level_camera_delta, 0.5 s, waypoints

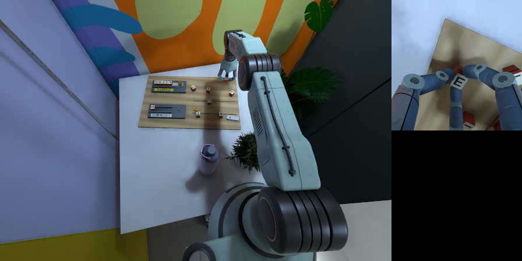R 179 742 717, 5 100 6, -15 7 -99, 17, tips 0 -12 146, 17 8 146, -17 9 147. Base. Head -12 63. Camera 1545, 0 89 45, 100 0 0

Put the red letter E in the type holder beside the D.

R420461458502538503485t500508496i484494493m516494493 B500500500
